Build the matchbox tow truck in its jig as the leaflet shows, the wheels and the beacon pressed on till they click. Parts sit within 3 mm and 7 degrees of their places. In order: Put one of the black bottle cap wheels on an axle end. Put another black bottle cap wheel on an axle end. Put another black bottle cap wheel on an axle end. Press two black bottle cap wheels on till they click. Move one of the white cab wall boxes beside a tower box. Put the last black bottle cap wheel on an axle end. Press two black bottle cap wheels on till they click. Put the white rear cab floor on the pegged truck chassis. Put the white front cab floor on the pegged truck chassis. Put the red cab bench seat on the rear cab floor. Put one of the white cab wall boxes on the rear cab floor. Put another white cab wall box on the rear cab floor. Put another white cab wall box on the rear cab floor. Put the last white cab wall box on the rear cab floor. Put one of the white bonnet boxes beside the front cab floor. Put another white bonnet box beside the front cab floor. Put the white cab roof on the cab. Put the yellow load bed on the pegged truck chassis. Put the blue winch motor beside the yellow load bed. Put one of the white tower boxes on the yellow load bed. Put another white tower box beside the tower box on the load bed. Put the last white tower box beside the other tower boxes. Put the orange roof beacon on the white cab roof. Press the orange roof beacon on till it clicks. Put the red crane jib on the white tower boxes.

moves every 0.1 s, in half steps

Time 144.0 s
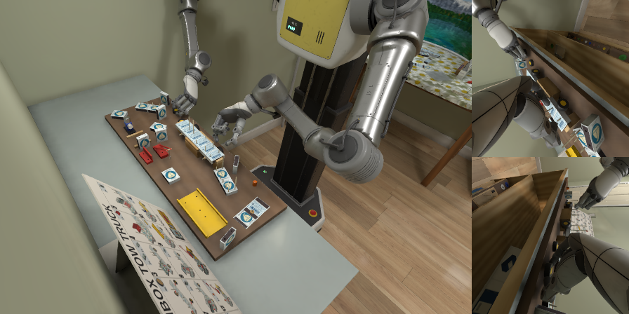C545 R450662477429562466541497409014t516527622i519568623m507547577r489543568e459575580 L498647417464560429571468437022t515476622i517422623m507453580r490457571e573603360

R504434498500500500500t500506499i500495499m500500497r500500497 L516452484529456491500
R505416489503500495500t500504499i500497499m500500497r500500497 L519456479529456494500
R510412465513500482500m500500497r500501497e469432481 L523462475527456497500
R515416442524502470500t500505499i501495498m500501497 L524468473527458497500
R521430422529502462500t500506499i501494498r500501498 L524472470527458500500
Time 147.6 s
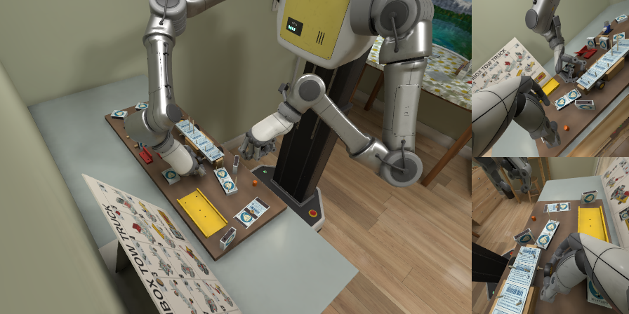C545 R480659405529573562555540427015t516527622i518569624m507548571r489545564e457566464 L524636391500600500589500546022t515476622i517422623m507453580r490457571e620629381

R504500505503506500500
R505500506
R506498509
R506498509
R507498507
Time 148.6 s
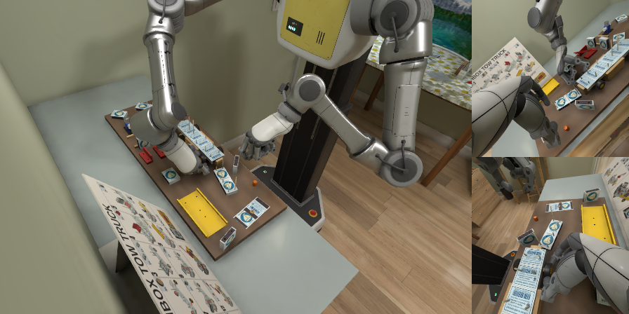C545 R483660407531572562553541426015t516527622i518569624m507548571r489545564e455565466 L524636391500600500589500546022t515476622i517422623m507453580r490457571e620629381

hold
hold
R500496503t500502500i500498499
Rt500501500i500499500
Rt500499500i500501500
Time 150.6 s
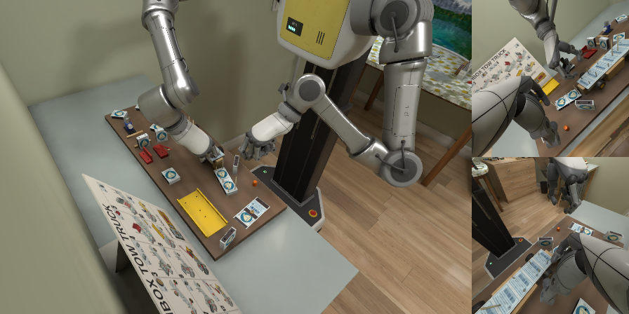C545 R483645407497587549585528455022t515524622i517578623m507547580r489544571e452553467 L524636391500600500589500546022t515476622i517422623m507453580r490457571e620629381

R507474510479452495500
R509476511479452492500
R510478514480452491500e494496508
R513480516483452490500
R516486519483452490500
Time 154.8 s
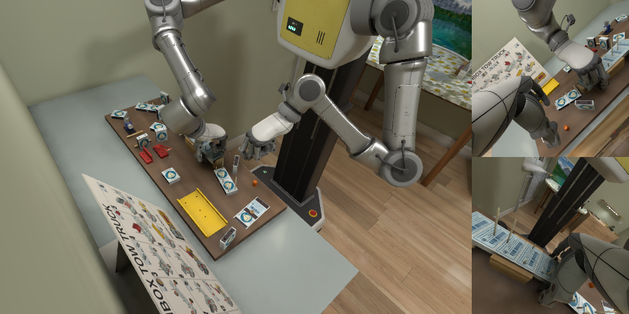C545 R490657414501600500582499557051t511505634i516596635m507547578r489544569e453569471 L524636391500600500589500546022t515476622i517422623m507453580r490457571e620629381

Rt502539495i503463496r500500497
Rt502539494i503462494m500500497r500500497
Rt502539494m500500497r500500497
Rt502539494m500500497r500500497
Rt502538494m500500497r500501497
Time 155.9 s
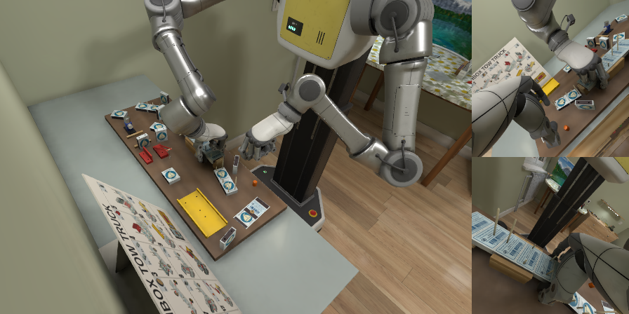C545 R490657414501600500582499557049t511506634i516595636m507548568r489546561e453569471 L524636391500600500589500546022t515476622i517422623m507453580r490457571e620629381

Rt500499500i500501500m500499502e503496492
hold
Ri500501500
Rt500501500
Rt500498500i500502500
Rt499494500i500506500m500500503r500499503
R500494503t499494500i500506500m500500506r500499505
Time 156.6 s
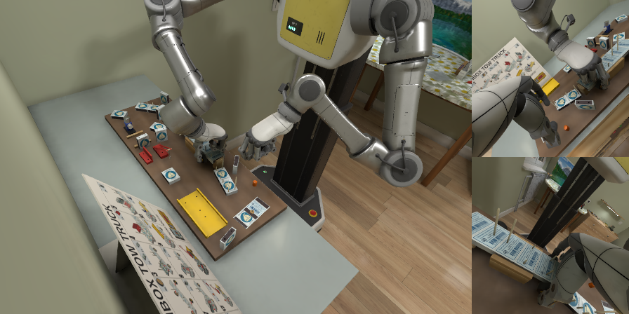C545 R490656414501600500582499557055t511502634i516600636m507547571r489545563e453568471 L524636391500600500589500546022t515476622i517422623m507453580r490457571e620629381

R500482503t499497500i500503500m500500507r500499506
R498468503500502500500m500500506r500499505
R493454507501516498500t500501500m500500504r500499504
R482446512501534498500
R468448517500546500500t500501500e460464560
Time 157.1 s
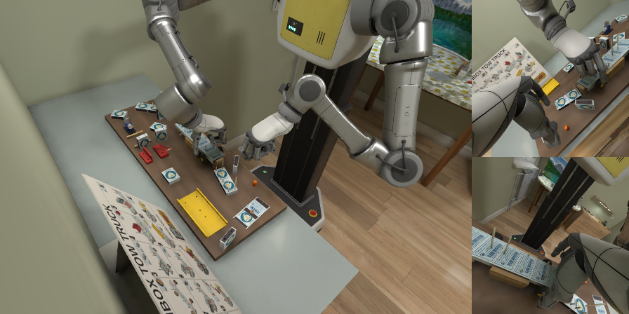C545 R488647414501600501588499547060t510499634i516603635m507547579r489543570e448563476 L524636391500600500589500546022t515476622i517422623m507453580r490457571e620629381

R458458524500554497500m500500501e459466569
R451468527500556497500
R449478527500556497500
R448484529500556497500
R445490529500556497500
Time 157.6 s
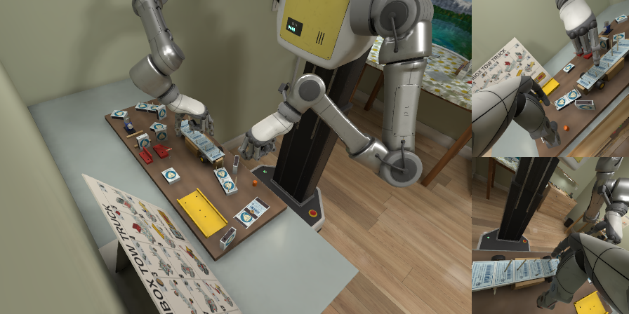C545 R475640420502600500600498498059t510499634i516603635m507547580r489543571e438555497 L524636391500600500589500546022t515476622i517422623m507453580r490457571e620629381

R444494531500556500500e480480579
R445498529500556500500e485478573
R446500528498556499500e489484571 L502498501
R448504529498556499500e493490569
R448506529498556499500e495484565
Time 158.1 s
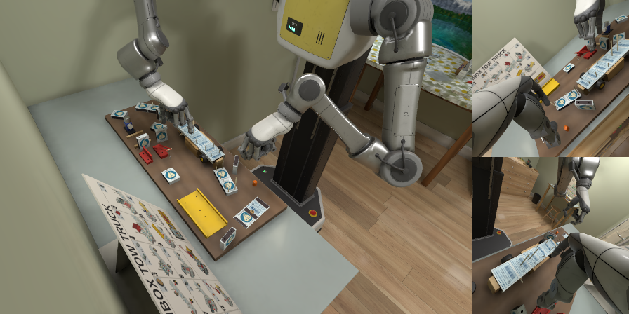C545 R460640428503600498585497447059t510499634i516603635m507547580r489543571e435550517 L524636391500600500589500546022t515476622i517422623m507453580r490457571e620629381

R449510530498556499500
R448514529498556499500
R450516526498554499500
R461522521499544502500e501482520
R472522515499532502500e499484504
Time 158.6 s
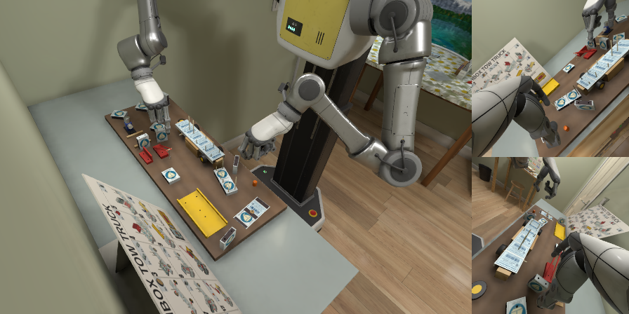C545 R446644435503600497550496413059t510499634i516603635m507547580r489543571e435545529 L524636391500600500589500546022t515476622i517422623m507453580r490457571e620629381

R487514508499516502500
hold
hold
hold
hold
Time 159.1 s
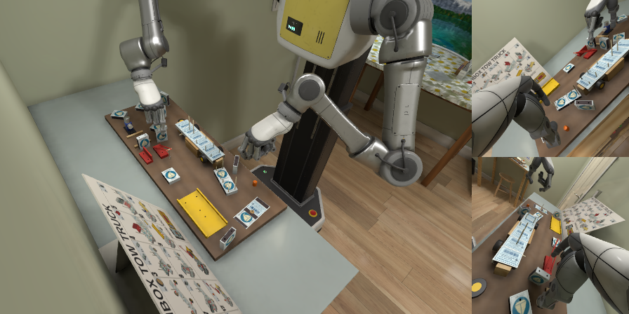C545 R444646436502600496543495410059t510499634i516603635m507547580r489543571e435544529 L524636391500600500589500546022t515476622i517422623m507453580r490457571e620629381

R504498501
R506498499
hold
R506500499
hold
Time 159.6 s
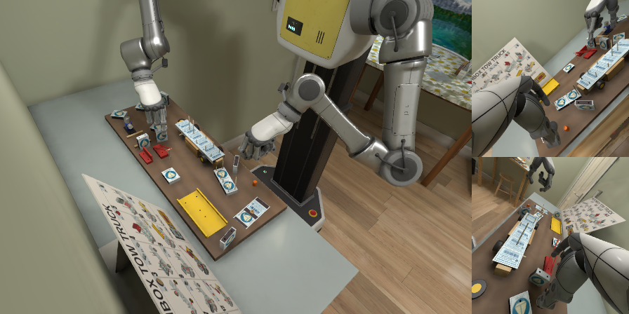C545 R445646435502600496544496410059t510499634i516603635m507547580r489543571e435544529 L524636391500600500589500546022t515476622i517422623m507453580r490457571e620629381

hold
R502498501t500501500i500499500
Rt501505500i500495500
Rt501508500i500492500
Rt502510496i500490496
Rt502510493i500490493
Rt502510490i500490490
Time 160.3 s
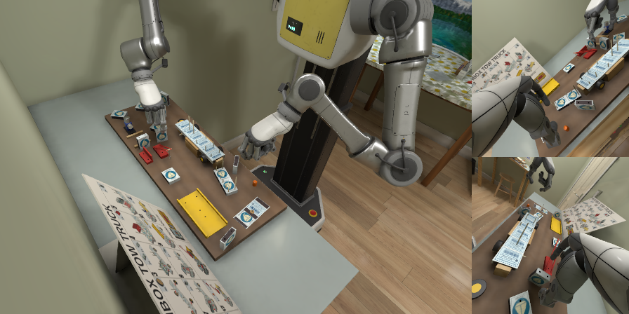C545 R445646435502600496544496410041t513512630i516590632m507547580r489543571e435544529 L524636391500600500589500546022t515476622i517422623m507453580r490457571e620629381

Rt502510492i500491492
Rt502510495i501490495
Rt501508498i501490498
Ri501494499
Ri501495500
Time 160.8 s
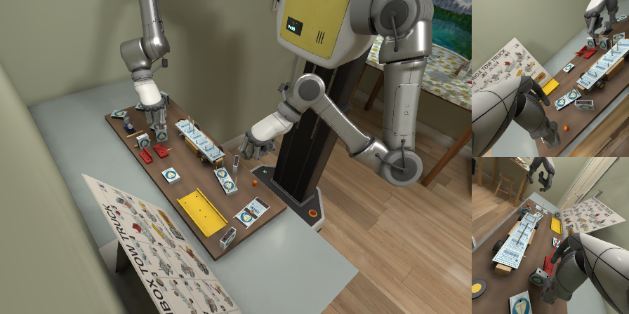C545 R445646435502600496544496410020t515525622i517575623m507547580r489543571e435544529 L524636391500600500589500546022t515476622i517422623m507453580r490457571e620629381

Rt500503500i500497500
Rt501505500
Rt500500499i501495499
Rt500506498i502489497m500500497r500501498
R503502500t500501500i500500501m499500500r500500501
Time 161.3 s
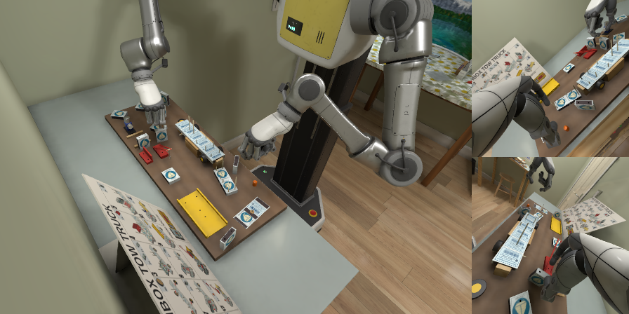C545 R445646435502600496544496410013t516528621i519568622m507547579r489543570e435544529 L524636391500600500589500546022t515476622i517422623m507453580r490457571e620629381

R503514500t500507499i500497499m500500499r500500499
R503528500501502498500t500499501i499506502m500500502r500500502
R503534500r500500501
R503532500i499504501
R504526501
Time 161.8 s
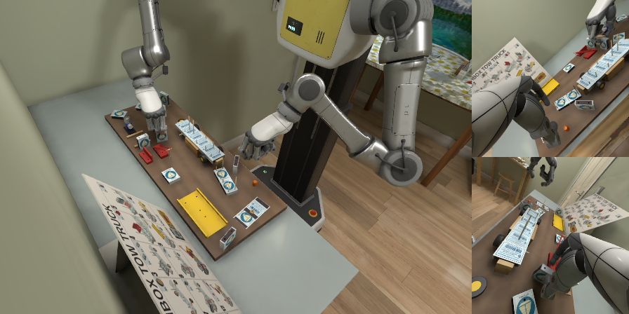C545 R445653435503600497543496410013t516530622i518571624m507547580r489543571e435550527 L524636391500600500589500546022t515476622i517422623m507453580r490457571e620629381

R502516501
R502508501
hold
hold
hold
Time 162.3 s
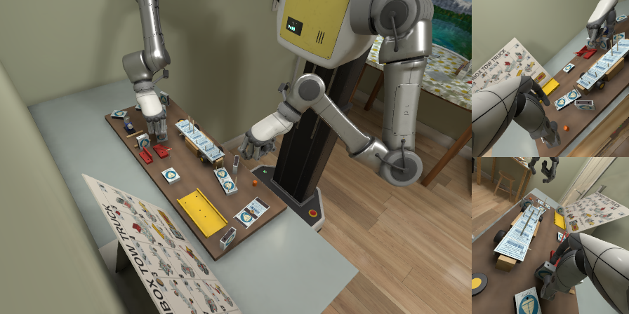C545 R445656435503600497543496410013t516530622i518571624m507547580r489543571e435552527 L524636391500600500589500546022t515476622i517422623m507453580r490457571e620629381

R503498502499498502500t500503500i500496500 L483492500
Rt501505500i501495500 L462490498
Ri501495500 L439502496499500502500
Rt501505500i501495500 L425520496
Rt500504500i500495500 L429532496498500503500
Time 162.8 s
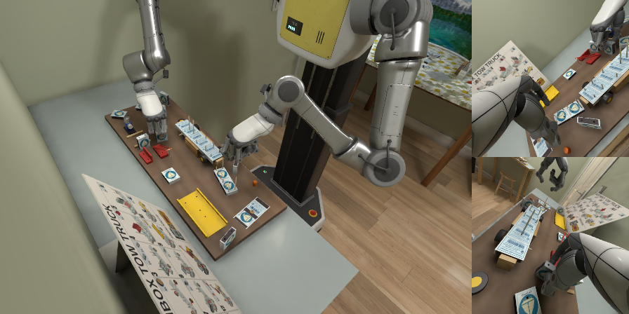C545 R444656435502600496544496410004t517536622i519565624m507547580r489543571e435552527 L509638390499600500589501546022t515476622i517422623m507453580r490457571e609629381

R504498501t501504500i500495500 L443538497
Rt500499500i500499500 L464538499
Rt500504499i501496498m500500499r500500499 L483532500
Rt501508497i502491495m500500497r500500497 L494520501
Rt501512496i502489494m500500496
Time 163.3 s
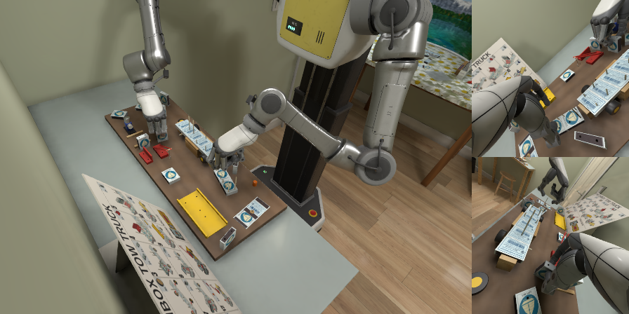C545 R445656435502600496544495410001t518537622i519562623m507547578r489543570e435552527 L502646390499600499589502546022t515476622i517422623m507453580r490457571e604631383

Rt501511496r500500497
R502498501t501511496m500500497r500500497 L503498500499500502500
R497488500500496500500t501511496m500500497r500500497
R490478503500490500500t501511497m500500497r500500497
R471474506502478501500t501511497m500500497r500501497
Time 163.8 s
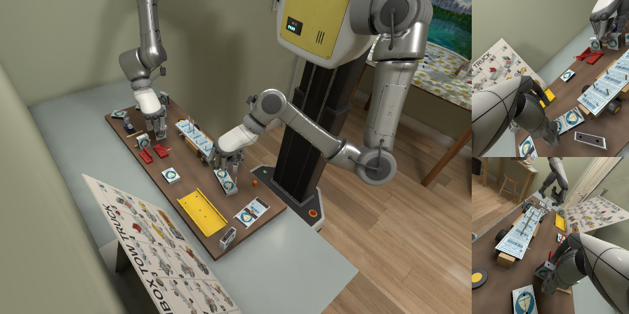C545 R443653436502600496548496413000t518538622i519562623m507547573r489543565e435552528 L502646389498600499589503546022t515476622i517422623m507453580r490457571e605631383

R453478511502468501500t501511496m500500497r500501497
R447488512500466500500t501511496m500500497r500501497
R450500511500470500500t501511496m500500497
R468512507500480500500t501511496m500501497r500501498e503528478
R488520504t501511496e502520480
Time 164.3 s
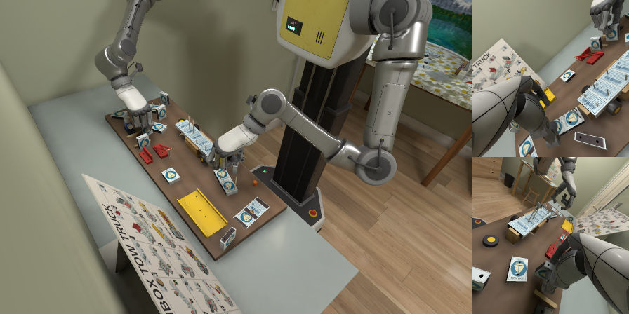C545 R431654438503600496568495427000t518538622i519562623m507548568r489545561e436560528 L502646389498600499589503546022t515476622i517422623m507453580r490457571e605631383

R499512502t501511496m500501499r500502499
Rt501511496
Rt501511496
Rt501511496
Rt501511496
Rt501511496
R503498500t501511496 L504498498
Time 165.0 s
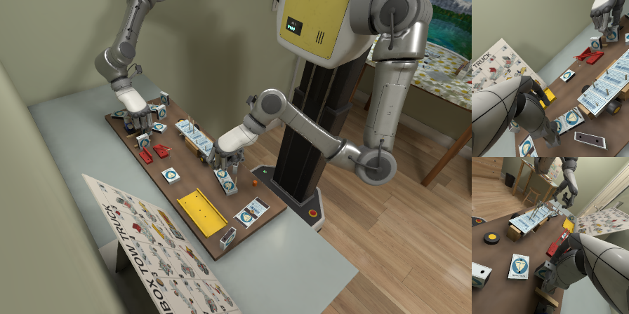C545 R431655438503600497568496427001t518538622i519562623m507548568r489547560e436561527 L502646389498600499589503546022t515476622i517422623m507453580r490457571e605631383

Rt501511496
Rt501511496
Rt501511496
Rt501511496
Rt501511496
Rt501511496i502490496 Lt500500501i500499502
Rt501511496 Lt499506507i499491508
Rt501511496i501490496 Lt496518512i498479512
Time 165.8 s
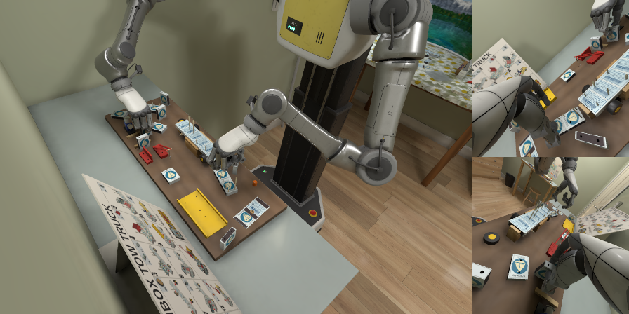C545 R431655438503600497568496427001t518538622i520562623m507548568r489547560e436561527 L502646389498600499589503546025t515477624i517419627m507453580r490457571e605631383

Rt501511496 Lt494528510i499471508
Rt501511496 Lt496525504i501477502
Rt501511496
Rt501511496 Lt499507498
Rt501511496
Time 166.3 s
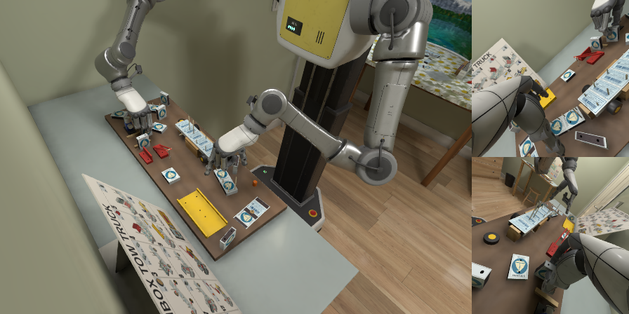C545 R431655438503600497568496427001t518538622i519562623m507548568r489547560e436561527 L502646389498600499589503546071t509508634i517388634m507453580r490457571e605631383

Rt501511496
R503498500500502500500t501511496 L503498500t501495501i500503501
R501500498502504501500t501511496 Lt501491501i499507501
R501502498502504501500t501511496 Lt502488501i500510501
R503504500t501511496 Lt502489500i500510500
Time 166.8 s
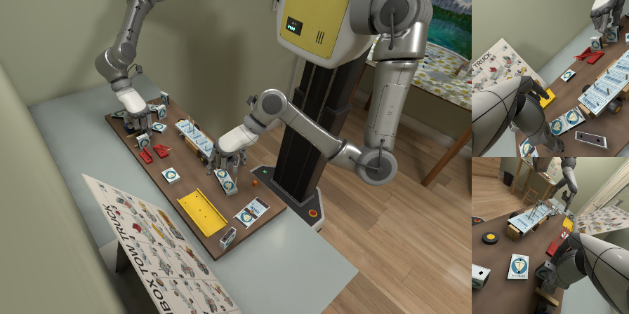C545 R431655438502600498567497425001t518538622i519562623m507548568r489547560e436561527 L502646389498600499589503546060t510501634i516396636m507453580r490457571e605630383

R502504501t501511496 Lt502490500i500509500
R502504501t501511496 Lt502490500i500510500
Rt501511496 Lt502489500i500510500
Rt501511496 Lt502490500i500510500
Rt501511496 Lt501497500i500505500
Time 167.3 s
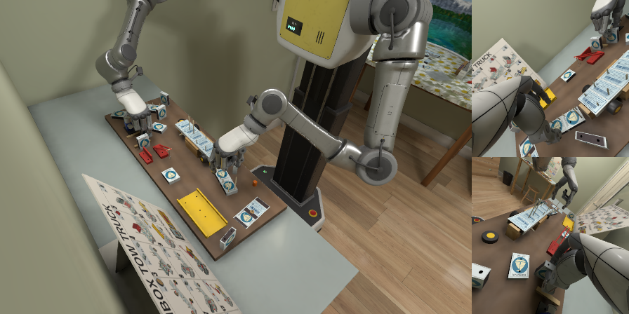C545 R431656438502600497566497425001t518538622i519562623m507548568r489547560e436562526 L502646389498600499589503546035t513484634i516412636m507453580r490457571e605630383

Rt501511496 Lt500498500i500504500
Rt501511496 Li500504500
Rt501511496
Rt500511496 Lt500501500
Rt500506498i501495498 Lt500494500i500507499m500500499r500500499
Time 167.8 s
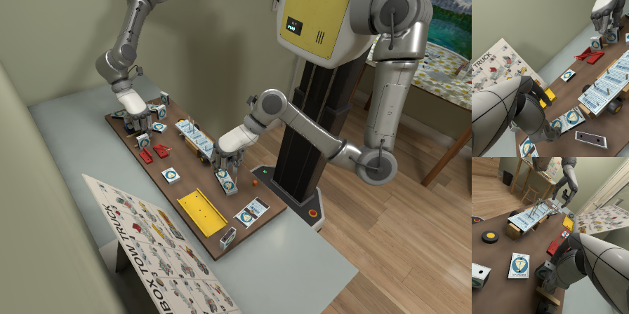C545 R430656438502600497566497425001t518538622i519562623m507548568r489547560e436562526 L502646389498600499589503546031t513483634i516418636m507453580r490457571e605630383

Rt500500499i500499500 Lt500498500i500500499m500500501r499500500
R503496500t500499500i500501500 Lt500499500i500499500
Lm500500501r500500501
Rt500499500i500501500
Ri500501500
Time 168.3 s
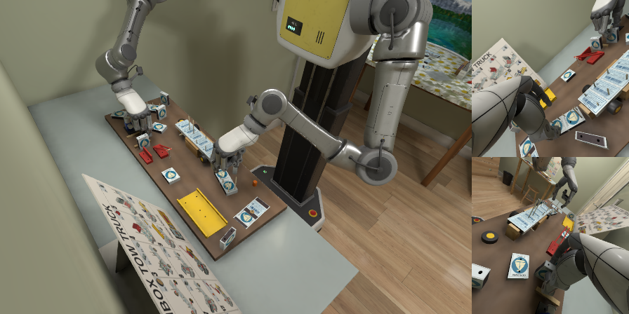C545 R430656438502600497566497425004t517536622i519564624m507548568r489547560e436562526 L502646389498600499589503546029t513481634i516418636m507453581r489457572e605630383

Rt499496500i499504500
hold
R502492501t500498500i500503500m500499504r500499503
R502478501m500499507r500499506
R503462500m500498508r500499506
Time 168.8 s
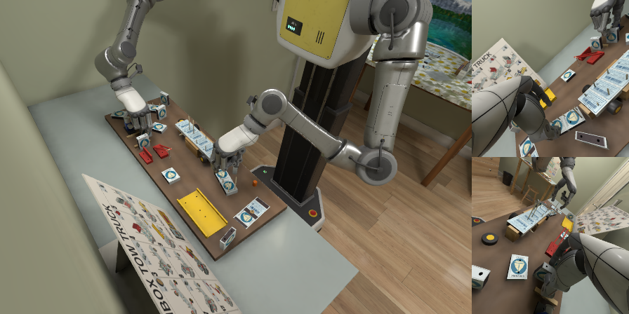C545 R430653438502600497566497425009t517533622i518568624m507547573r489546565e436561527 L502646389498600499589503546029t513481634i516418636m507453581r489457572e605630383

R504448501i500501500m500500507r500499506
R504454501m500500505r500498505e496472502
R502476501
Rm500500502r500499502
hold
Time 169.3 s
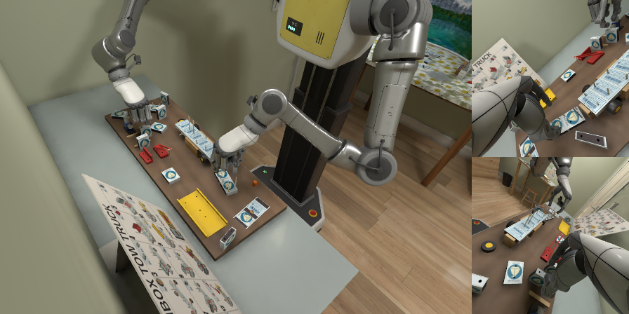C545 R430646438502600497566497425009t517533622i518569624m507547580r489543571e435555529 L502646389498600499589503546029t513481634i516418636m507453581r489457572e605631383

hold
R504498501e502520501
Re507546515
R504498501e514572525
Re519586521
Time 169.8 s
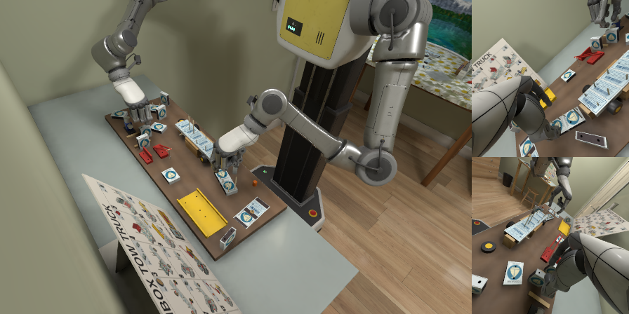C545 R431646438502600498566497425009t517533622i518569624m507547580r489543571e437563532 L502646389498600499589503546029t513481634i516418636m507453581r489457572e605631383

Re524590517 L502498501
Re527586510
Re530588502 L503498500
Re536590494
Re542592486
